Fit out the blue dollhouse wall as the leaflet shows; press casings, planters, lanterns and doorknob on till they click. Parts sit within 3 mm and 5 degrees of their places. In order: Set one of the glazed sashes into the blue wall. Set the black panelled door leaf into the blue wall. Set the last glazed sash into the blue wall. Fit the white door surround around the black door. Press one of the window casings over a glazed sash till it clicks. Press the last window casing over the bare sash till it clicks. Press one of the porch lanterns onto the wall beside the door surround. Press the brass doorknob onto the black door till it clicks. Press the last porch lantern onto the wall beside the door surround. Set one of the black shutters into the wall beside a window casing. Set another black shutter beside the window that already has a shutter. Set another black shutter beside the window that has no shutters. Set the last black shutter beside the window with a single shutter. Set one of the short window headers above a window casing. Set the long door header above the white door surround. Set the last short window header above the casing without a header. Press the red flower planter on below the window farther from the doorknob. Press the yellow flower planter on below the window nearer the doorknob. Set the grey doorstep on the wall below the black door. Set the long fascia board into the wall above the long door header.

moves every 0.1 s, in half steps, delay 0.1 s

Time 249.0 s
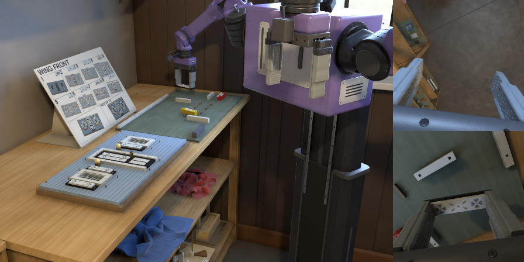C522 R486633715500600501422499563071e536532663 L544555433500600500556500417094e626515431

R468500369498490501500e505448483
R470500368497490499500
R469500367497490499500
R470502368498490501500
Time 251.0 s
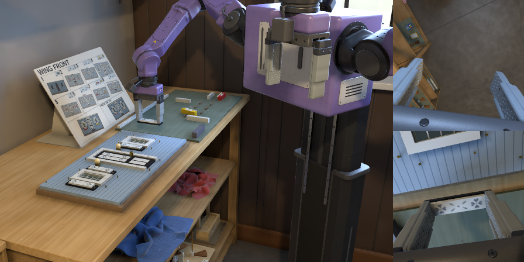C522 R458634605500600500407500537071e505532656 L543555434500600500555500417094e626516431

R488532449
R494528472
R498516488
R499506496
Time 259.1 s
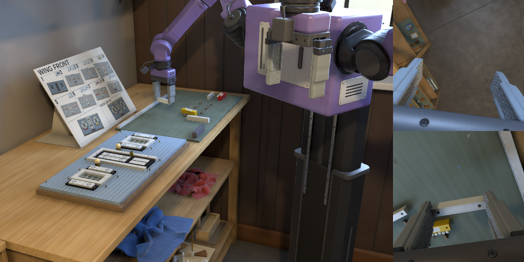C522 R466633661500600501426500567069e524518657 L544555434500600500556500417094e626515431

R450500373500536500500
R451500375500536500500e444522492
R450500373500536500500e442528493
R451500375500536500500e440538494
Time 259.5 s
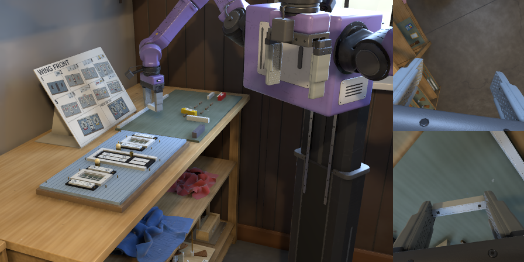C522 R456633636501600500445500583069e512521655 L543555434500600500556500417094e626516431

R450500373499536503500e438550492
R451500375499536503500
R451500375498536501500
R451500375500536500500e440610494
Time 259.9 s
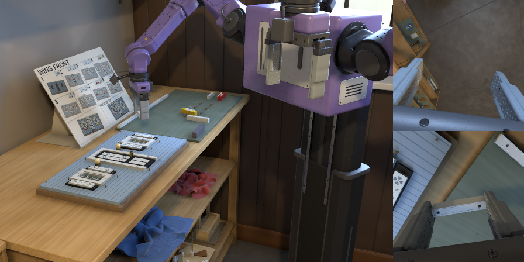C522 R448633616500600500461500592069e504528654 L543555433500600500556500417094e626515431

R450500373500536500500e437628484
R450500371501534502500
R450500371501534502500
R452500373501534502500
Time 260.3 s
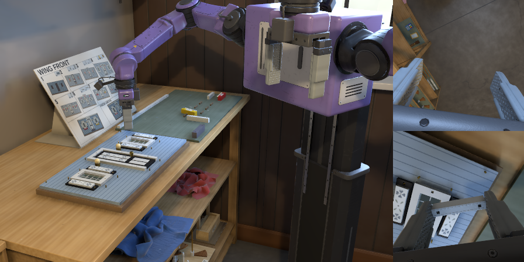C522 R440633594500600500483500598069e493549652 L543555434500600500555500417094e626516431

R450498373500536500500e432588418
R450498373500536500500
R450500373501534502500
R452500373501534502500
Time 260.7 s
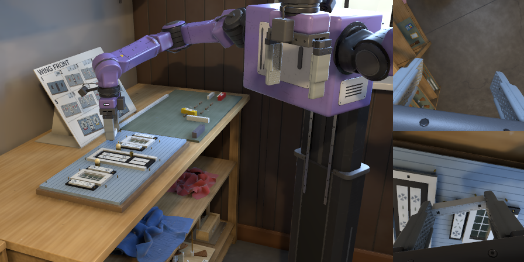C522 R431633572501600500505500600069e481565638 L543555434500600500555500417094e626516431

R453500375499534503500
R451500375499534503500
R452502377499528503500
R453506381501522502500
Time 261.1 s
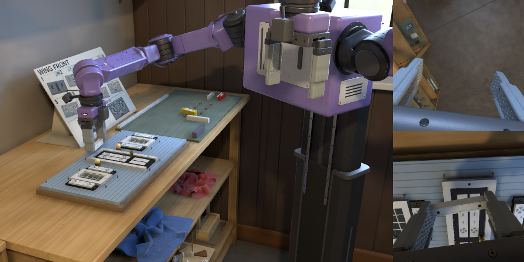C522 R421633547501600500528500596069e470574611 L543555434500600500556500417094e626516431

R458512394501514502500
R464522411499508503500
R474530439
R485534463e508518444
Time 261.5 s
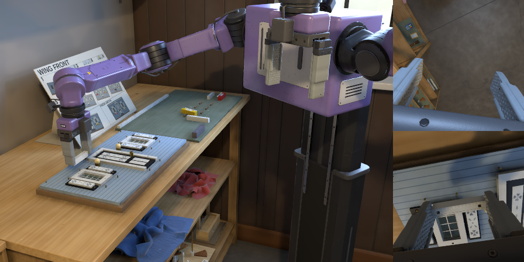C522 R414635530501600501536499593069e467574594 L543555433500600500556500417094e626516431

R493528486
R497516497
hold
R498502501500500500500
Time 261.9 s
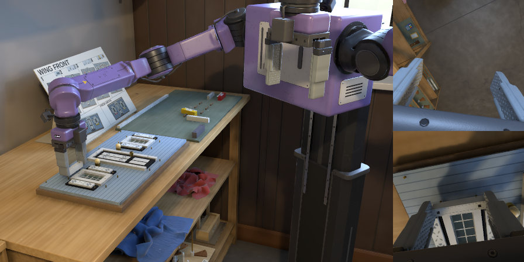C522 R412639525500600500536500593069e469577587 L543555433500600500555500417094e626515431

hold
R500500500
hold
R501500502
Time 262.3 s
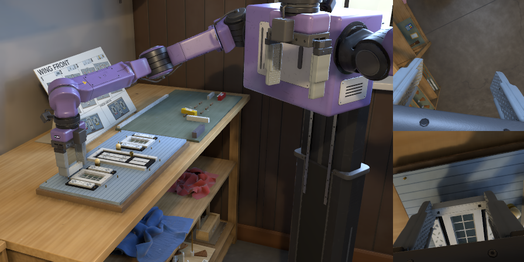C522 R412639525500600500536500593069e469577587 L543555433500600500556500417094e626515431

R501504502
R500506500
R500508500
R500510500
R500512500
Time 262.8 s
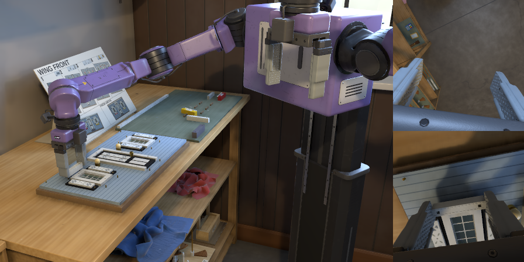C522 R412640525500600500536500593069e469577587 L543555434500600500556500417094e626515431

R500510500
R500508500
hold
hold
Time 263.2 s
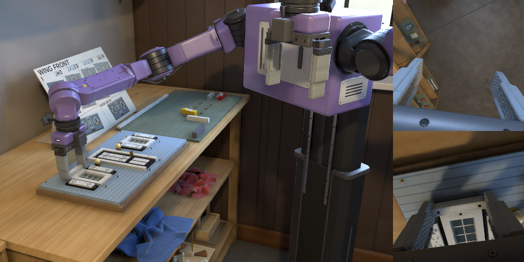C522 R412642525500600500536500593069e469578586 L543555433500600500556500417094e626515431

hold
R500502500500500500510
hold
hold
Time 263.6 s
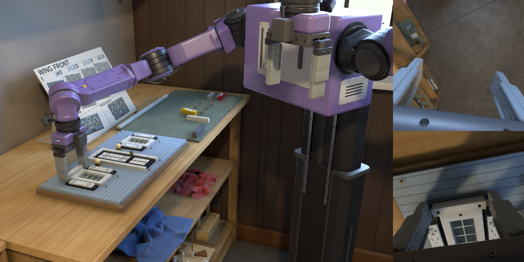C522 R412642525500600500536500593079e469578586 L543555434500600500556500417094e626515431

hold
R500490500
R500474500
R500460500
R501458502
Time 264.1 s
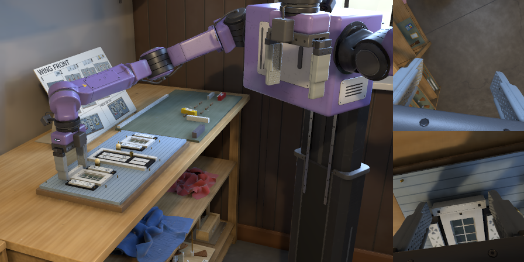C522 R412641525500600500536500593079e469577587 L543555433500600500556500417094e626515431

R501466502
hold
hold
hold
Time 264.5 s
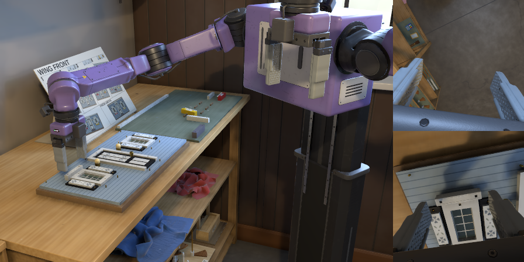C522 R412635525500600500536500593079e468575588 L543555434500600500556500417094e626515431

B500500499
B500500491
R500498500 B500500475
R499500503 B500500456
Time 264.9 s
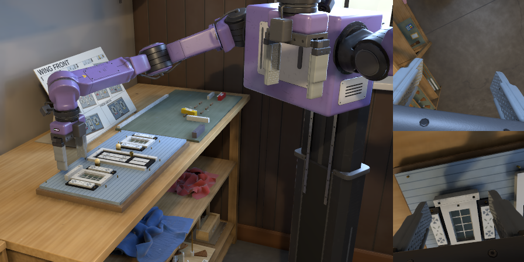C522 R412635530500600500539500592079e469574591 L541555434500600500553500415094e623515430

R498500505 L495498504 B500500441
B500500432
R499500504 B500500429
R501500502 L501500502 B500500432
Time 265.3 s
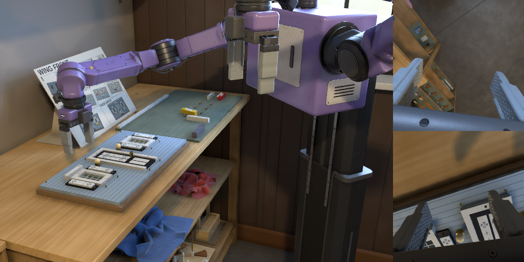C522 R410635557500600500553500585079e475574606 L522555443500600500540500408094e606515426

B500500440
B500500453
B500500470
R501500496 L501500497
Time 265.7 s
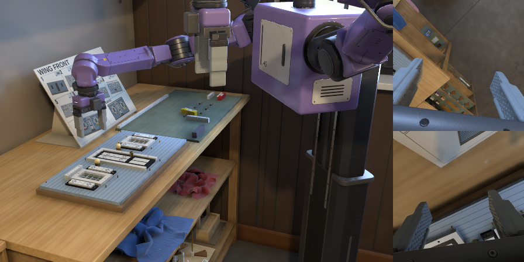C522 R413635585500600500565500576079e486574625 L506555455500600500525500403094e584515424

R500498494 L502500495
hold
hold
L501500502
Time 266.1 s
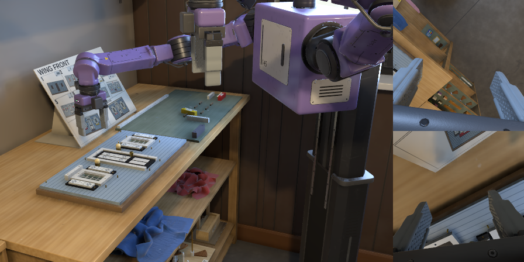C522 R414635586500600500566500575079e487574626 L505555455500600500524500403094e582515424

hold
hold
hold
hold
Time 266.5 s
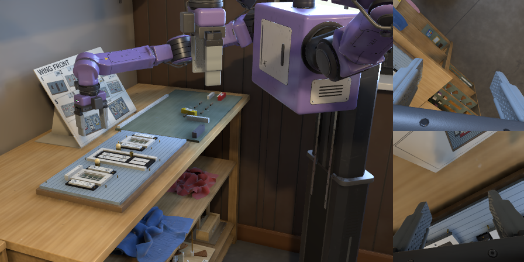C522 R413635586500600500566500575079e487574626 L505555455500600500524500403094e582515424

R517500513500500500465
R537500527500498500500
R563500545500496500500
R582500558500494500500
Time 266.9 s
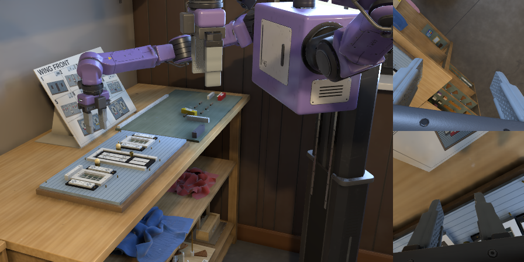C522 R417635589500600500566500575044e489575630 L505555455500600500524500403094e582515424

R596500567500490500500
R604500571499488498500
R607500574499486498500
R607500574499488498500
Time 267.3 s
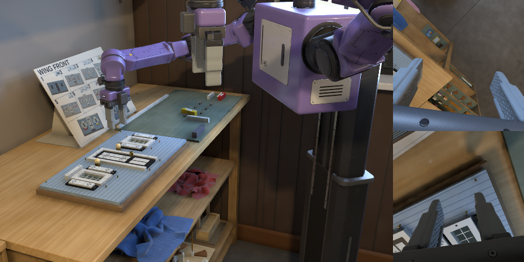C522 R434635600499600500561501579044e499575649 L505555455500600500524500403094e582515424

R610500575501488497500e585466590
R610500575501488497500
R608500576501486497500
R608500576499486498500
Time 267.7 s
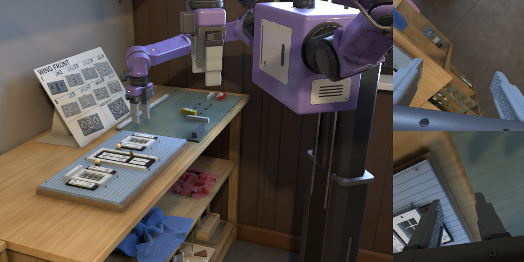C522 R455635615499600501554500584044e518566669 L505555455500600500524500403094e582515424

R607500574499486498500
R610500575499488498500
R610500575499488498500
R608500576499486498500e591384516
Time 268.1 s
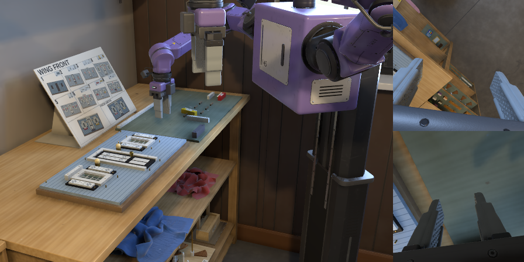C522 R474635628499600500547500588044e534548677 L505555455500600500524500403094e582515424

R605500573499486498500e586390503
R601498570499488498500e580398491
R591498563499492498500e571416485
R579498555499494498500e562432482
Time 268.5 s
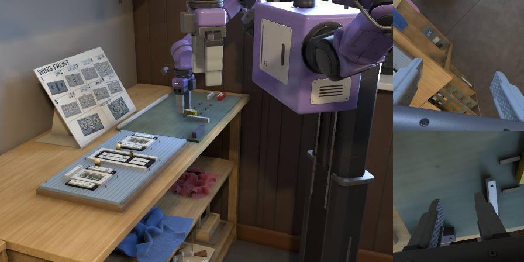C522 R492635640499600500540500591044e549529677 L505555455500600500524500403094e582515424

R560500542
R545500531
R526500518500498500500
hold
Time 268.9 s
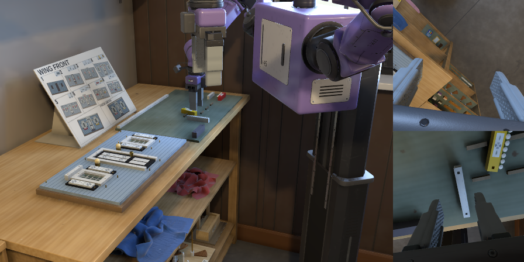C522 R501634646499600500539501592044e556523674 L505555455500600500524500403094e582515424

hold
hold
R500518500502500499484
R500536500
R500550500501502497500
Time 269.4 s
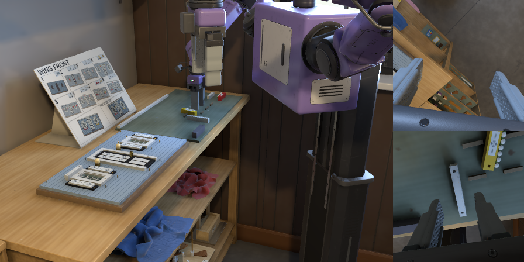C522 R501635647499600500538500592033e556523674 L505555455500600500524500403094e582515424

R500550500
R500542500
R500530500
R500516500
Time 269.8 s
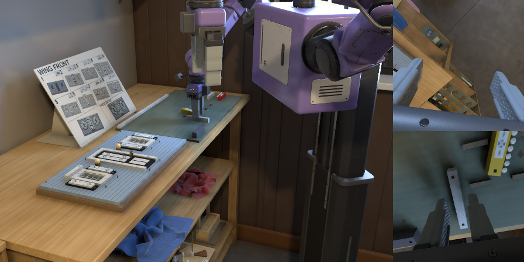C522 R501644647501600500539499592028e551528677 L505555455500600500524500403094e582515424

hold
R500502500
hold
hold
R500500500500500500472
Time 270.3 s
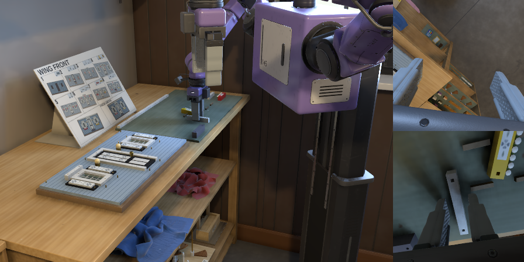C522 R501646647500600501539499592028e550530677 L505555455500600500524500403094e582515424

hold
hold
hold
R500488500
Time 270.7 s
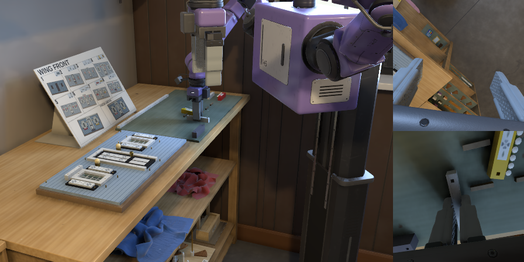C522 R501646647500600501539499592011e550530677 L505555455500600500524500403094e582515424

R500466500e516472492
R490444489500498500500e520468491
R471430468500492500500e508478493
R450438444500484500500e484508502
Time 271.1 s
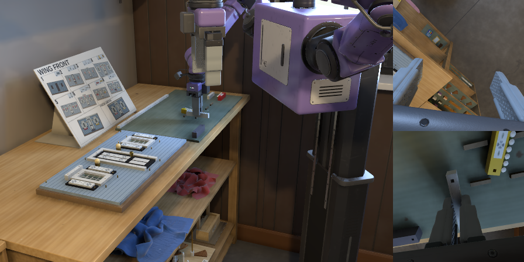C522 R500640646500600501539499592011e552527676 L505555455500600500524500403094e582515424

R434458428500470500500e455538510
R425482421500462500500e435564515
R423494421500456500500e422580509
R426500423498456501500
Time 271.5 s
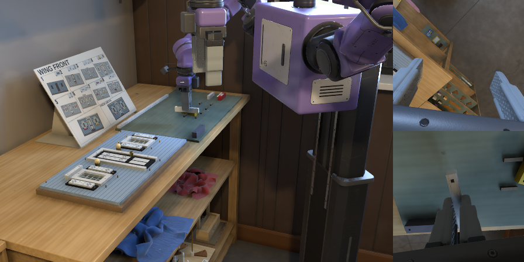C522 R487633632500600501518499598011e543535678 L505555455500600500524500403094e582515424

R427500422498454501500
R429498421498454501500
R429498421501454502500
R428500424501454502500e425594467
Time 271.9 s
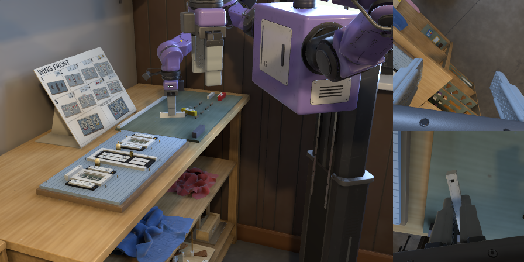C522 R476632620501600500493500600011e533548677 L505555455500600500524500403094e582515424

R428500424501454502500e422584456
R428500424501454502500
R430500423500456500500
R428500424500456500500
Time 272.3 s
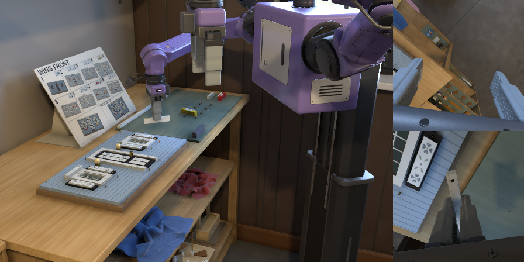C522 R463633607500600501466500594011e519564670 L505555455500600500524500403094e582515424

R427498422500454500500
R427498422501454502500
R430500423499454503500
R428500424499454503500
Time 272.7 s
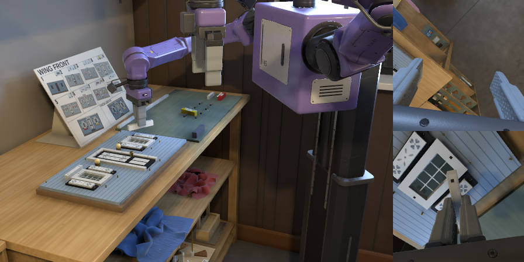C522 R449632591501600501438500579011e503572655 L505555455500600500524500403094e582515424

R430500423498454501500
R428498424500454500500e443506412
R429500426501456502500
R428500424499456503500
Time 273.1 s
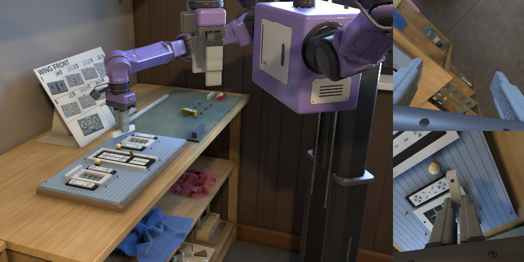C522 R438632580501600501421500561011e494573644 L505555455500600500524500403094e582515424

R425502421499458503500
R426506423499464503500
R431516427499474503500
R445524441499486503500
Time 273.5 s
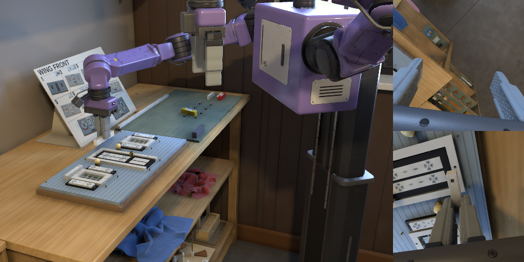C522 R423633564501600501408500539011e485572620 L505555455500600500524500403094e582515424

R462532460
R478530480
R491520493
R496508499500500500500
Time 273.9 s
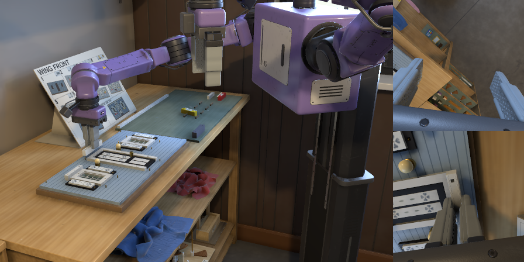C522 R418638559500600501407500536011e484572610 L505555455500600500524500403094e582515424

hold
hold
hold
R501504502
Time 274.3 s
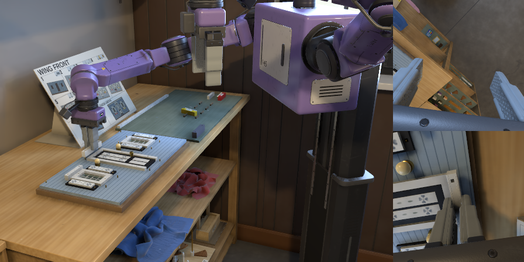C522 R418638559500600501407500536011e484572609 L505555455500600500524500403094e582515424

R499506503
R499508503500502500500
R498510501
R500510500
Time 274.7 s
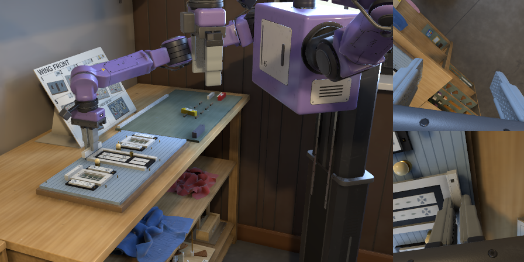C522 R418639559500600501407500537011e484572609 L505555455500600500524500403094e582515424

R502512499
R500510500
R500510500
R500506500
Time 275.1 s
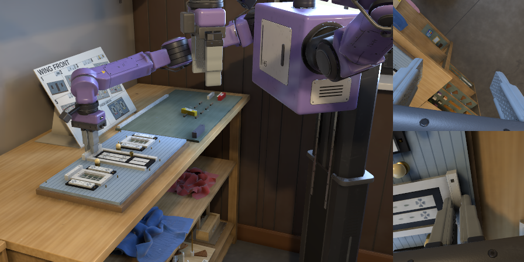C522 R418641559500600501407500537011e484573608 L505555455500600500524500403094e582515424

hold
hold
R501502502500500500533
hold
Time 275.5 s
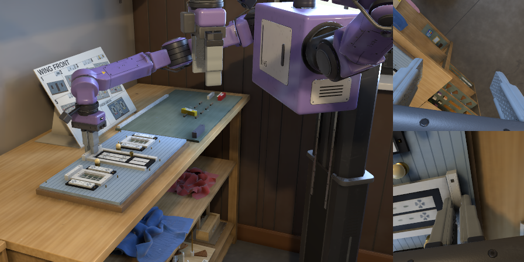C522 R418642559500600501407500537016e484574608 L505555455500600500524500403094e582515424

hold
hold
R503488501
R505468507
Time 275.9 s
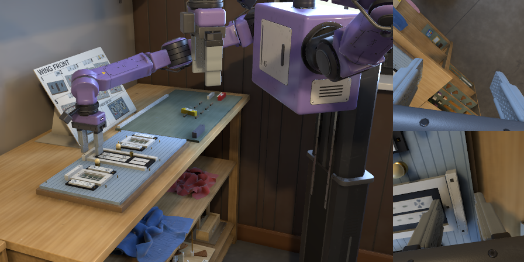C522 R418642559500600501407500537044e484574609 L505555455500600500524500403094e582515424

R516458528
R535466562e510500594
R554480591
R565492611
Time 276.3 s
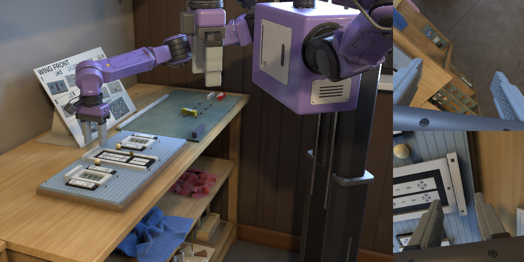C522 R423636567499600501407499537044e486573623 L505555455500600500524500403094e582515424

R568496618
R570500619
R570500619
R572500619
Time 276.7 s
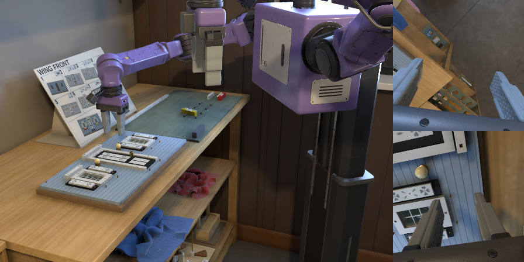C522 R433635585499600500407499537044e492573641 L505555455500600500524500403094e582515424

R570500619
R571502621
R571502621
R570500619499498498500
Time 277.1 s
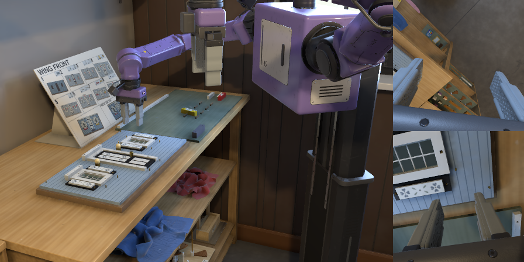C522 R447635609499600500407499537044e510566663 L505555455500600500524500403094e582515424

R570498619
R568500620
R570500619
R568500618
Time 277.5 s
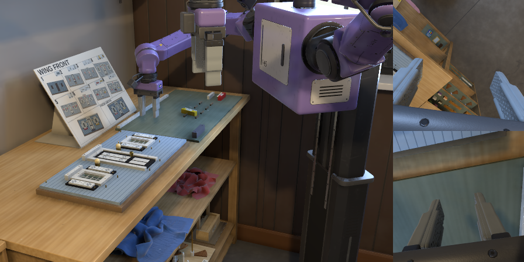C522 R458635627499600500407499536044e522559673 L505555455500600500524500403094e582515424

R570500617e588424526
R568500618e583426519
R570500617
R570498617
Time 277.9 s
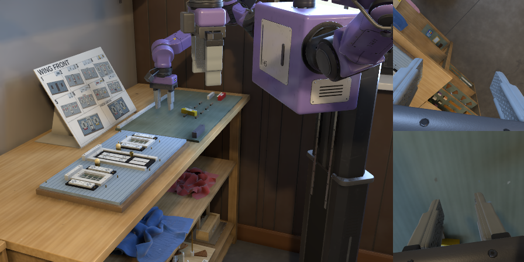C522 R472635650499600500407499536044e542543679 L505555455500600500524500403094e582515424

R570500617
R570500617
R568500618e559456492
R570500619
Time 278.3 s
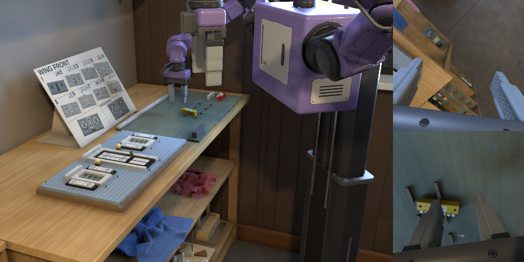C522 R483635668500600500407500536044e551536679 L505555455500600500524500403094e582515424

R570500617
R570500617
R568500618
R568498618e530492494
